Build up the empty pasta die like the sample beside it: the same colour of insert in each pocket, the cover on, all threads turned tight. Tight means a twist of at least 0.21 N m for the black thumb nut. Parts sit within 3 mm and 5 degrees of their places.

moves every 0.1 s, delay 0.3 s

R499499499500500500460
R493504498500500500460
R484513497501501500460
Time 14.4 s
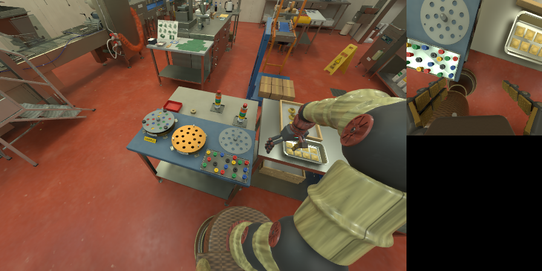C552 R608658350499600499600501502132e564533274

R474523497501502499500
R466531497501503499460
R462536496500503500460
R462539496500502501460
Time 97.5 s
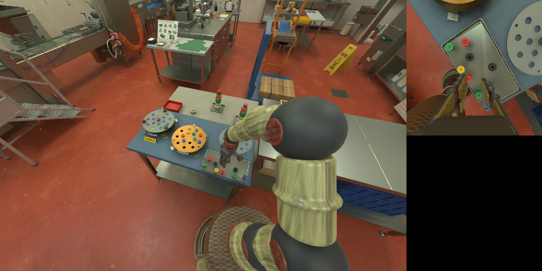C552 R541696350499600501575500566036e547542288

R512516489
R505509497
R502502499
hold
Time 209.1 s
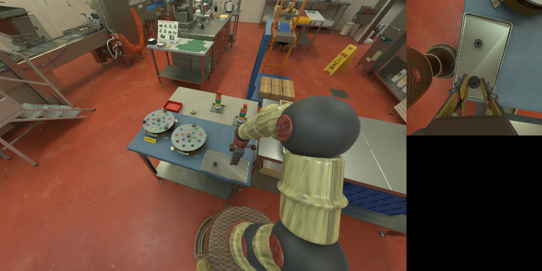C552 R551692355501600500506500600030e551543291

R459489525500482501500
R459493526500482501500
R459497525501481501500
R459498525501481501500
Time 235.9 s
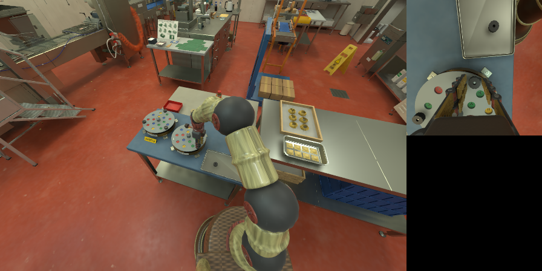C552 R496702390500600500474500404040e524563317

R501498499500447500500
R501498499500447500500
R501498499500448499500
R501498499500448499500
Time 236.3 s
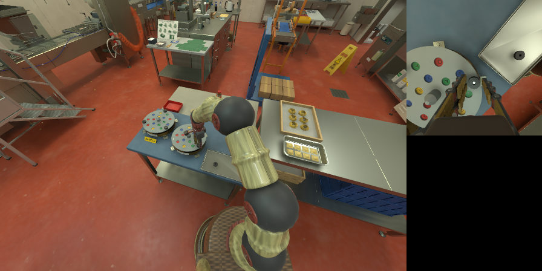C552 R496702390500600500549500413040e524563317

R501498499500448500500
R501498499500448500500
R501498499500448500500
R501498499500447500500
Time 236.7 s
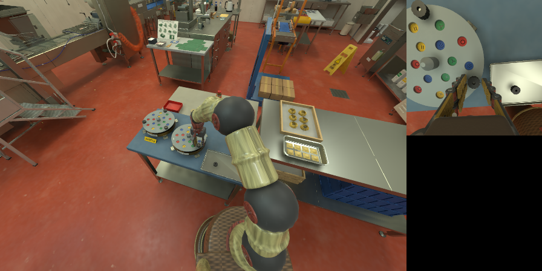C552 R496702390500600500597500474040e524563317

R501499499500447500500
R501499499501448499500
R501498499501448499500
R501498499500448500500
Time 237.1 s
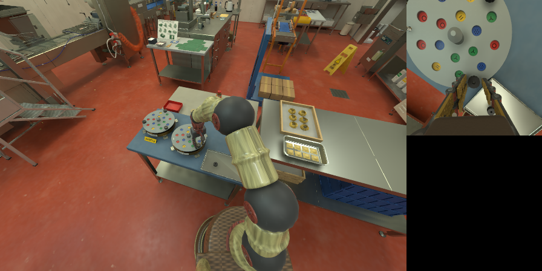C552 R496702390500600500587500550040e524563317

R501498499500448500500
R501498499500448500500
R501498499500447499500
R501498499500447499480
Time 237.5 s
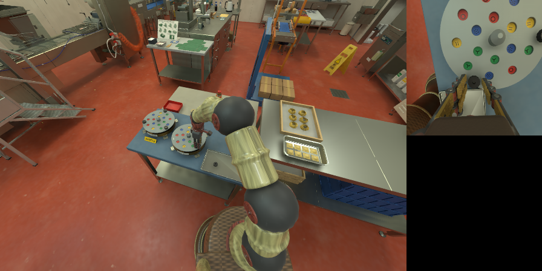C552 R496702391500600500526500597040e524563317

R501498499500448500500
R501498499500452500500
R501498499500470500500
R501498499500489500500
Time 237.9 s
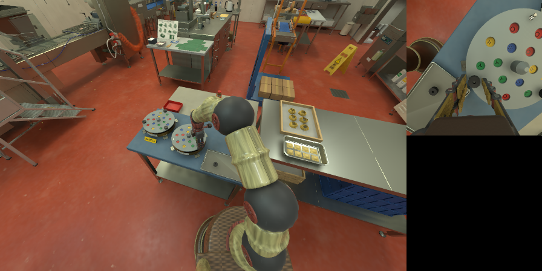C552 R496702391501600500450500586040e524563317

hold
hold
hold
hold
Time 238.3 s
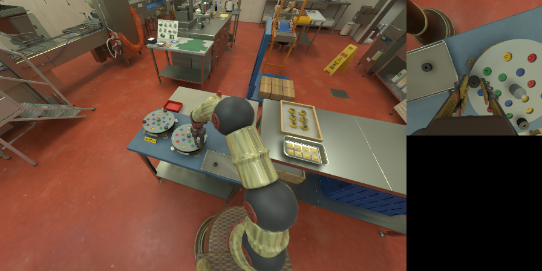C552 R496702391500600500416500555030e524563317

R502498498500522500500
R502499498500543500500
R501498498500552501500
R501498498500553501500
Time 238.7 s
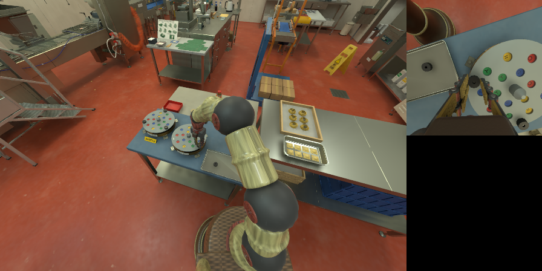C552 R496702391500600500416500554030e524563317

R501498498500552500500
R501498498500552500500
R501498499500552501500
R501498499500552501500
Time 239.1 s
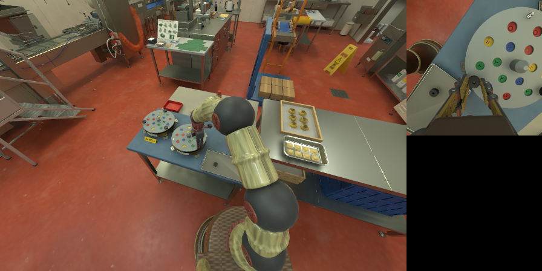C552 R496702390500600500470500596030e524563317

R501498499500552501500
R501498499500552500500
R501498499500552500500
R501498499500552501500
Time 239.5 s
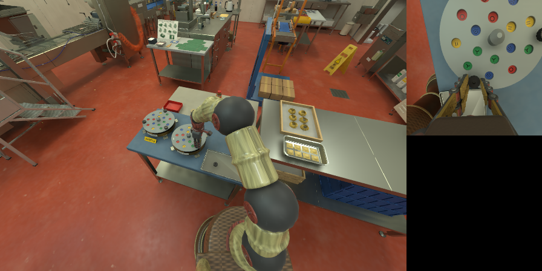C552 R496702390500600500545500589029e524563317

R501498499501552501500
R501498499501552501500
R501498500500552501500
R502498500500552501500
